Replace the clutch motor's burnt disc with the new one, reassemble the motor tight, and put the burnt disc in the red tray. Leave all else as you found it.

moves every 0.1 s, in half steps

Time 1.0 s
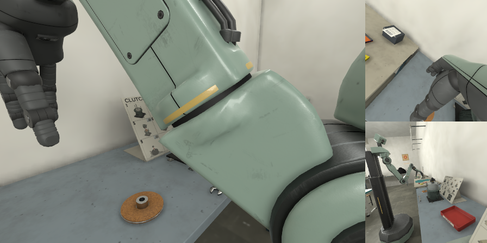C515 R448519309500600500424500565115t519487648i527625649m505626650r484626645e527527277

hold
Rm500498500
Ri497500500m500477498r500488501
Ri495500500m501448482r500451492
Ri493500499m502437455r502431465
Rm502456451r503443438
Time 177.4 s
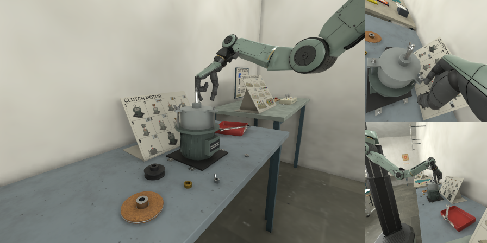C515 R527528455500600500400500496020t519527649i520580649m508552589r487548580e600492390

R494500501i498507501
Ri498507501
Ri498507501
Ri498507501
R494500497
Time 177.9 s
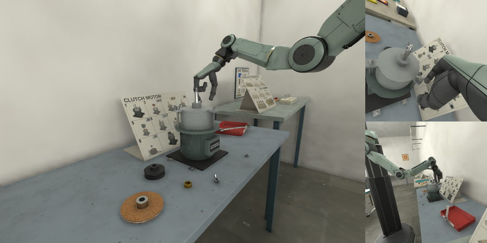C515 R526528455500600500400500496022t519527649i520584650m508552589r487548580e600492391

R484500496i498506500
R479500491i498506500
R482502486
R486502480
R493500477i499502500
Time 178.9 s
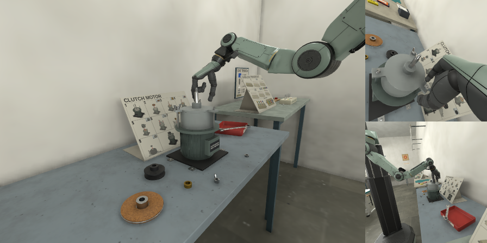C515 R524528447499600500400499497026t519527649i519591651m508552589r487548580e600497385

R525500491i500494499
R526500501i500493499
R525500507i500493499
R521500513i500492499
R516498520i500493499
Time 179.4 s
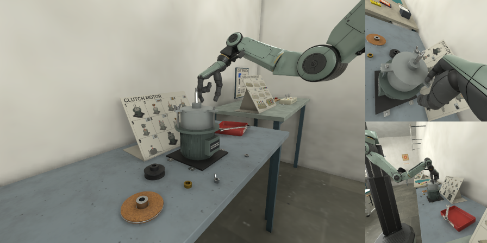C515 R530528447499600500400499496024t519527649i519587650m508552589r487548580e603499384

R509498525i500494499
R501500526
R493500523
R487498523i499500500
R481498520i499502501
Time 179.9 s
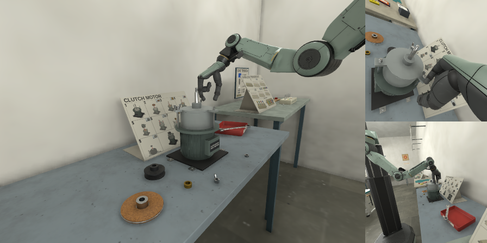C515 R530528453500600500400500496021t519527649i520580649m508552589r487548580e602495389

R476498513i499504501
R475500507i498505501
R474500501i498506501
R476500495i498507501
R479500487i498507501
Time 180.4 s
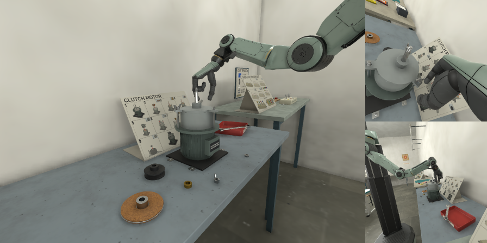C515 R524527455500600500400500496021t519527649i520582650m508552589r487548580e598491391

R484500482i498507500
R491500477
R499502474
R508502473i499502500
R511500475
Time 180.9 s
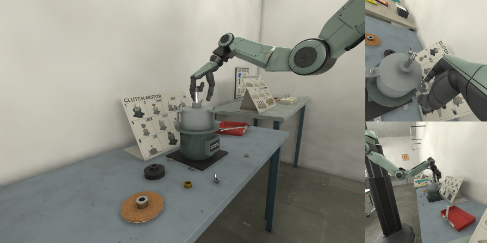C515 R522527449500600500400500497025t519527649i519590650m508552589r487548580e599494387

R514500482i499498500
R509500493i500497500
R493502511i500496500
R481504522
R479504523i500498500
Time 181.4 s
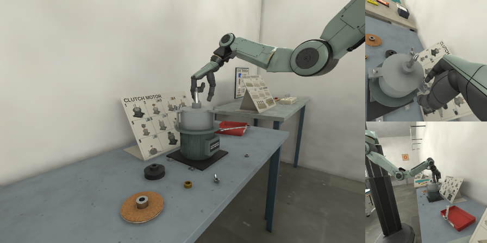C515 R522528448500600500400500496024t519527649i519587650m508552589r487548580e598494387

R479504521
R481502520
R486500514
hold
hold
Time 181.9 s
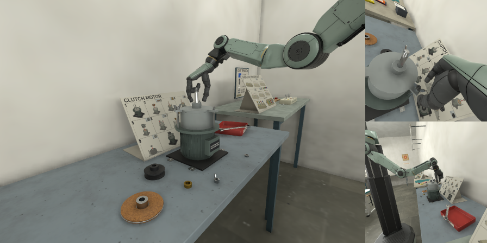C515 R518528454500600500400500496024t519527649i519587650m508552589r487548580e595489391

R500500500
hold
hold
Rt500504500i500495500
Rt500505500i501493500
Rt500505500i501493500
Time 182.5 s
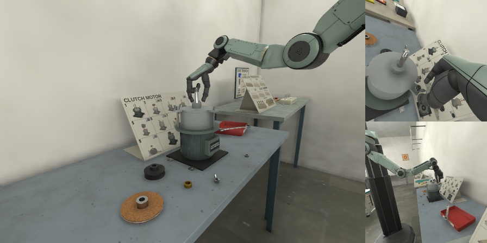C515 R518529454500600500400500496017t519531649i520582650m508552589r487548580e595489391

Rt500505500i501493500
Rt500505500i501494500
Rt500505500i501493500
Rt500505500i500494500
Rt500505500i500494500
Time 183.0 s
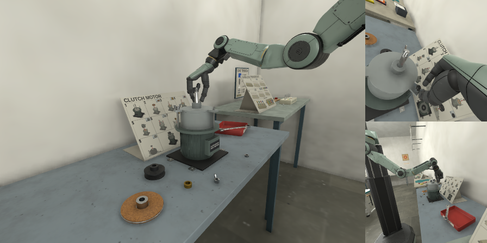C515 R518529454500600500400500496006t520537649i521573651m507552589r487548580e595489391

Rt500505500i501494500
Rt500505500i501493500
Rt500505500i501493500
Rt500506499
R500496500t500506499
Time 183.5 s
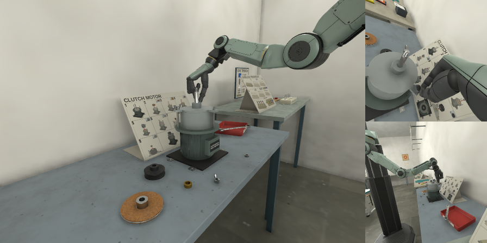C515 R518528454500600500400500496000t520544649i522564651m507552589r487548580e595489391

R500490500t500505498i501494498r500500499
R500484500t501510497i502490497m501500497r500500497
R502478500t501514495i502487495m501500496r500500496
R506464501m500500496r500500496
R512448502m500500496r500500497
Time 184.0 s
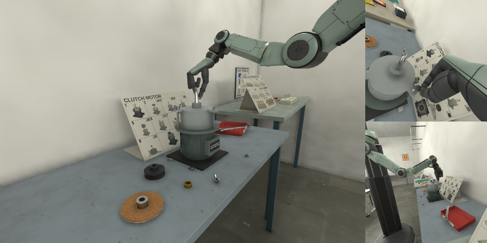C515 R518523454500600500400500497000t519545648i523563650m508552586r487548576e595489391

R535452507t502513496m500500496r500500497
R573472513t502512496m500500496r500500497
R599502517m500500496r500501497
R605530518m500500496r500501497
R600548519
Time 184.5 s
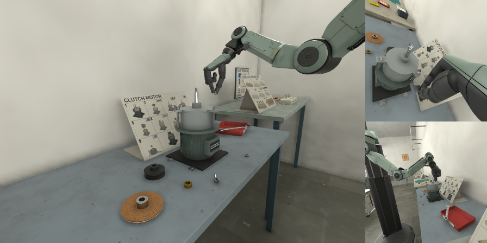C515 R541520458499600501400499497000t519546648i522563650m508552578r487549570e605493392

R596558519m500501497r500501497
R593562516
R591564516
R589566516m500501499r499502499
R587568513
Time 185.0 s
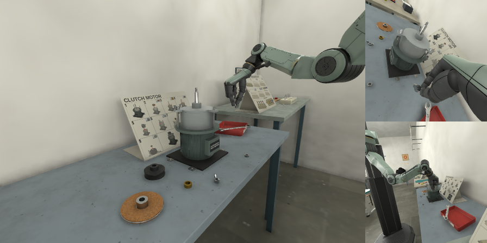C515 R566538462499600500400499496000t519546648i522563650m508554576r486551567e619500389

R585570515
R583572515
R583574515
R581576515
R579576514
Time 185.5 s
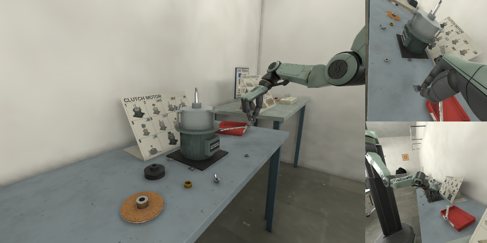C515 R589559466499600500400499496000t519546648i522563650m508554575r486552567e629503387

R577578514
R571574511
R559566510
R543556508
R526542505
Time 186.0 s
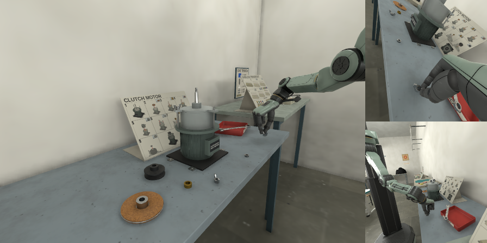C515 R605578469499600499400499496000t519546648i522563650m508554575r486552567e636500392

R514532502
R506522501
R500516500
R498514500t503512496
R498510500
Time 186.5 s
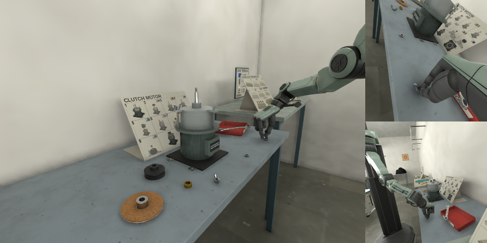C515 R606583469500600500400500496000t519546648i522563650m508554575r486552567e637498394

hold
hold
hold
Rt502509497i501490497
Rt501503499i501497499
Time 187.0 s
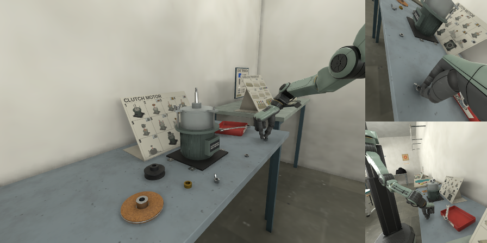C515 R606583469500600500400500496000t520545648i522563651m508554575r486552567e637498394

Rt500499500i500500499
R500502500i500501500
Rt500501499i499503500
Ri499505501
Rt501499499i499511501
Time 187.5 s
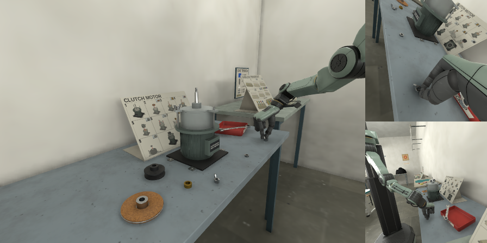C515 R606584469500600500400500496000t519542648i522563650m508554575r486552567e637498394

Rt500495500i498515500m500499504r500498503
Rt500491500i498515498m500498508r501497507
Rt500489500i499511499m500499505r501497508
Rt500489500i499509500m500497505r500499507
Rt500491500i499507500m500498505r500500505
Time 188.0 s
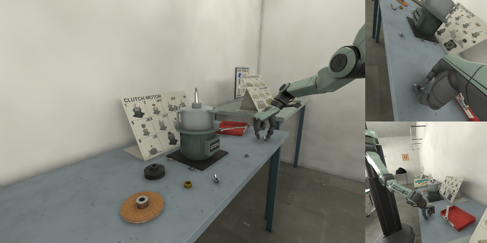C515 R606584469500600500400500496019t519529648i520582650m508551584r486549577e637498394

Rt500495500
Rt500499500m500500503r500500502
Rm500501502
hold
Rm500501502
Rm500501502
R502496500
R502486500
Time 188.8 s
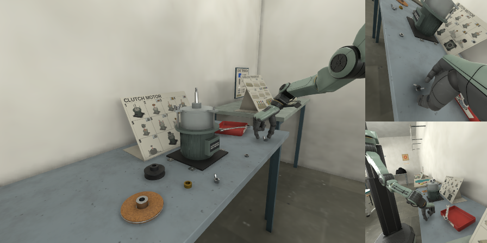C515 R606583469500600500400500496024t519526648i520586650m508552589r486549579e637498394

R500474500
R494464497500504500500
R486454496500510500500
R471444494500518500500
R455436492500522500500
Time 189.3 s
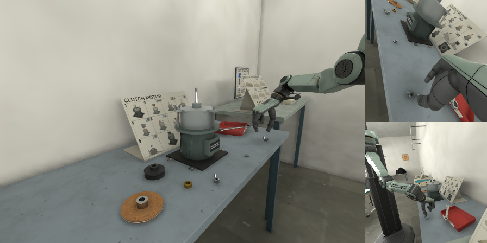C515 R603572469500600501400500504024t519526648i520586650m508552590r486549579e636504387

R441428490500526500500
R427422487498530500500
R418420481498532500500
R412420479500534502500
R408422478500536502500
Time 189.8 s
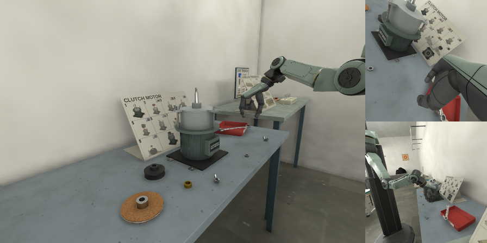C515 R583551464500600500405500533024t519526648i520586650m508552590r486549579e629510376

R407424474500536500500
R405424470500534500500
R406428466500534502500
R406430464500534502500
R406434460500534500500
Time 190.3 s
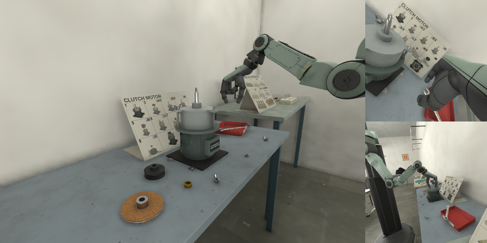C515 R557530456500600500422500562024t519526648i520586650m508552590r486549579e617510371

R405436453500534500500
R406438449500534500500
R406442445500534500500
R407446440500534502500
R408454436500534502500
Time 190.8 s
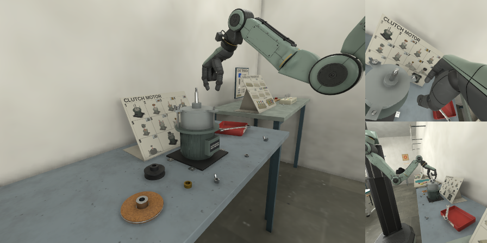C515 R530514441500600500447500585024t519526648i520586650m508552590r486549579e599506368

R408462430500534500500
R409474424500534498500
R409492422500534500500
R417518425500532500500
R436548437500530500500
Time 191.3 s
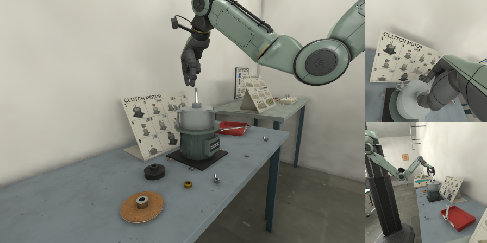C515 R507509423499600501475499597024t519526648i520586650m508552590r486549579e581499359

R455566456500526500500
R477564479500520500500
R493550493500514502500
R500536498500508502500
R500526498500504502500
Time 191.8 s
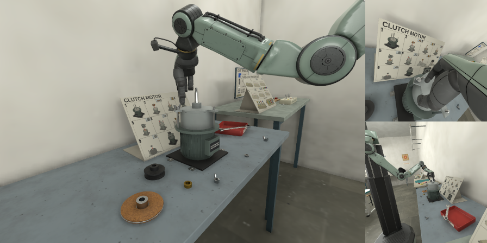C515 R499525415500600501495499600024t519526648i520586650m508552590r486549579e578500353

R500520498
R500516500
hold
hold
hold
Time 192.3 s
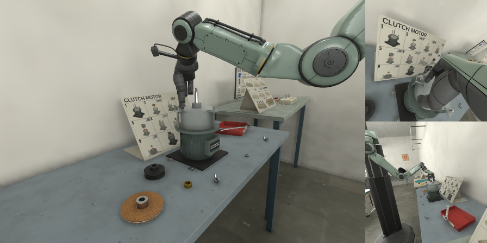C515 R499528415499600500496500600024t519526648i520586650m508552590r486549579e579500353

R502500512
R503500525
R497498526
R489498521
R482498516500500500500i500503501
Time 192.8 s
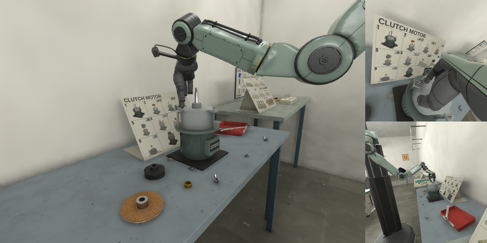C515 R498528419499600500496500600023t519526648i520583649m508552590r486549579e578499355

R477500509
R474500501
R475500493i500502501
R478500485
R480500479i500499500
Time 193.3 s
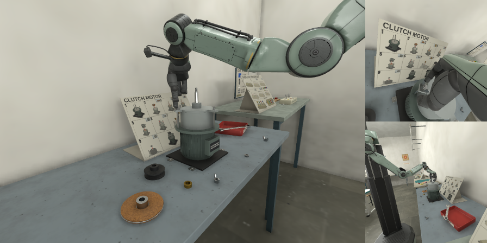C515 R492528419500600500496500600025t519526648i519589651m508552590r486549579e574495356

R485500476
R491500473i501496499
R500500472i501494499
R506502472i501493499
R513502477i500493499
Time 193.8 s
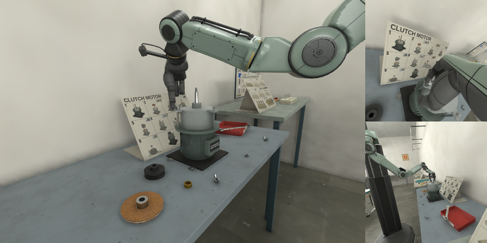C515 R490528413499600500496499600025t519526648i520589650m508552590r486549579e573496353

R520500484i500493499
R525500493
R526500499
R525500507
R524502515i499500500
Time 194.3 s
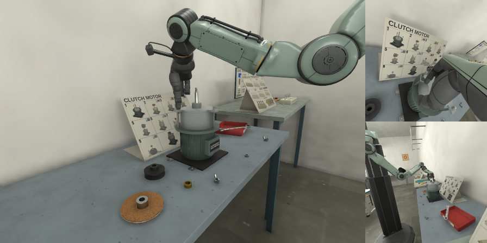C515 R496528411499600500496500600022t519526648i520581649m508552590r486549579e578500352

R520500521i499502500
R513500524i499504501
R507502525i499505501
R503502527i499507501
R495500526i498508501
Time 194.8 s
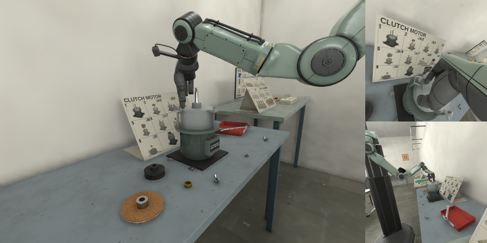C515 R499528417500600500496500600021t519526648i520581649m508552590r486549579e579500354

R487498521i498508501
R480498514i498507501
R475500507i499506501
R474500499
R475498493i499502500
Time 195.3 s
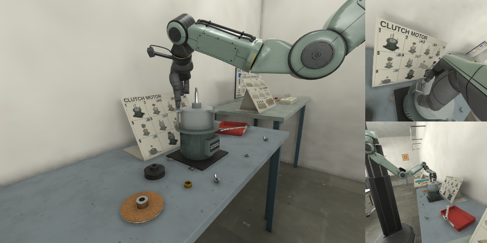C515 R494528420500600500496500600026t519526648i519590651m508552590r486549579e575496357

R478498485i500499500
R480498479i500497499
R487500476i500496499
R493500475i500494499
R499500474i501493499
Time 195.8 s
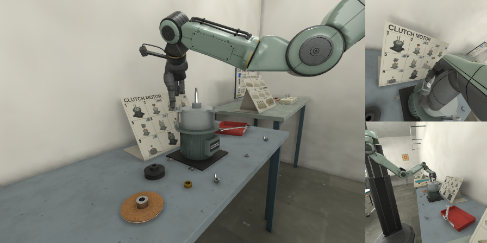C515 R490527416499600500496500600027t519526648i519591650m508552590r486549579e573494354

R508500473i501492499
R515502478i501492499
R520502484i500493499
R525502493i500495500
R526500501i500496500
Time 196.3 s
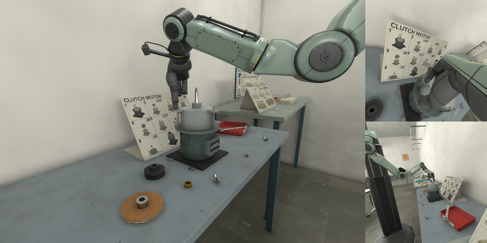C515 R493528411499600501496499600022t519526648i520583649m508552590r486549579e576498352

R525500509i500499500
R523500513i499500500
R515500510i499502500
Ri499504501
Ri499505501
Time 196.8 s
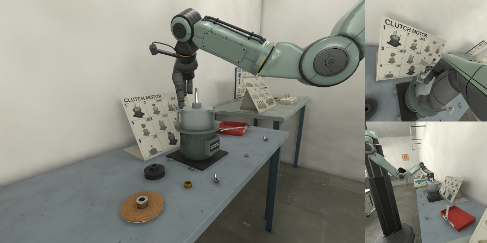C515 R498527413499600500496500600021t519526648i520581649m508552590r486549579e579500352

Ri498506501
Ri498506501
R503502506i498507500
R508502517i498507500
R507502523
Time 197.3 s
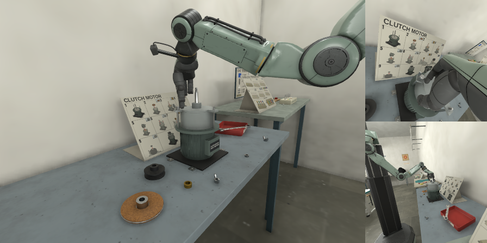C515 R499527414500600500496500600023t519526648i520584649m508552590r486549579e579500353

R505502527i498506501
R498500528i498507501
R489498523
R484498516
R479500509
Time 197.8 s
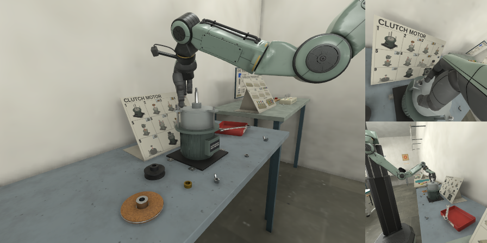C515 R498528420500600500496500600025t519526648i519588650m508552590r486549579e577498356

R475500503i499502500
R474498497i499501500
R477498489i500499499
R478498483i500498499
R483500478i500496499
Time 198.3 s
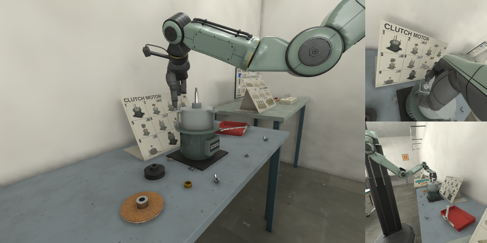C515 R491527419500600500496500600027t519526648i519591650m508552590r486549579e573494356

R489500474i500495500
R497500473i500494500
R506500472i500492500
R511502475i501491499
R518502482i501491499
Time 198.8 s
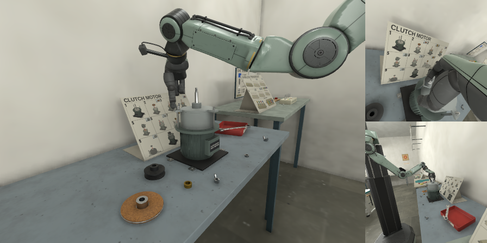C515 R491527412499600501496499600025t519526648i519587650m508552590r486549579e574496353

R524502489
R527502497
R526500505
R525500511i499500500
R522500517i499501500
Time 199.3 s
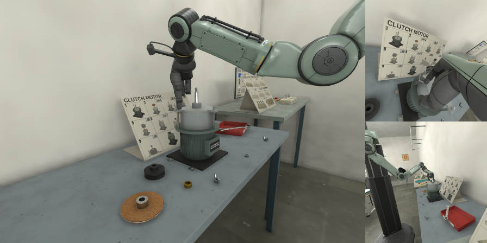C515 R497527412499600500496500600021t519526648i520580649m508552590r486549579e578500352

R515498522i499504500
R509500525i499505500
R505500527i498506501
R497500526i498508501
R489498523i498509501
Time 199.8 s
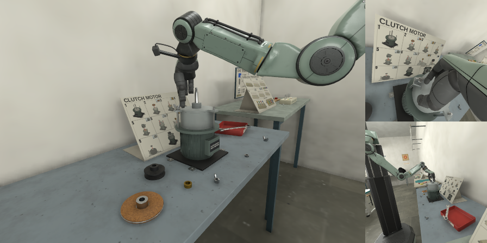C515 R499527418500600500496500600021t519526648i520581649m508552590r486549579e579499355

R484498516i498508501
R479500507i500501500
R476500501i500498500
R476498495i500497500
R479500489i500498500
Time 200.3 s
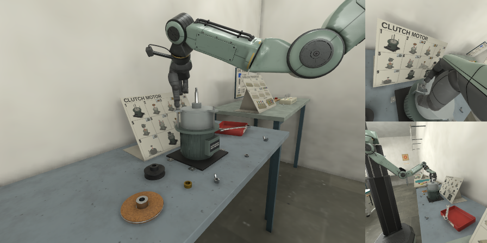C515 R493527420500600500496500600024t519526648i519587650m508552590r486549579e574495357

R484498486
R493500489
R508502503
R520504517
R523504523
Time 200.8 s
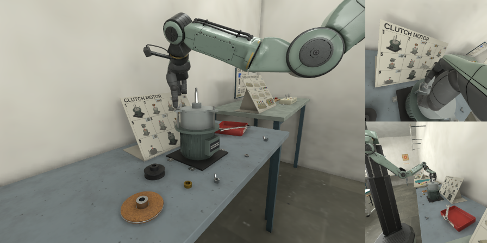C515 R493528420500600500496500600024t519526648i519586650m508552590r486549579e574495356

R523502521
R521502521
R518504516
hold
hold
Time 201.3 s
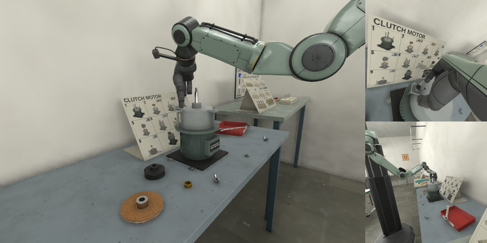C515 R498529424499600500496500600024t519526648i519586650m508552590r486549579e578497358

hold
Rt500502500i500497500
Rt500504500i501495500
Ri501495500
Rt500503500i501495500
Rt500503500i500495500
